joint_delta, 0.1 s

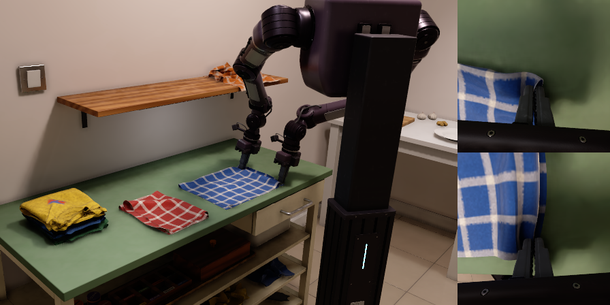R joints 33 9 -74 67 -51 -43 84, 376 57 797, 4 17 -98, 56 -82 -12, 3. L joints 64 4 -122 37 -53 -4 -13, 548 169 797, 9 20 -97, 56 -82 -12, 2. Torso joints 901. Base. Camera -1200 697 1492, 91 -24 -33, -24 -97 4

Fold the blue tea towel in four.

R500504504502497500503517 L497497499494502502498499 B500500500
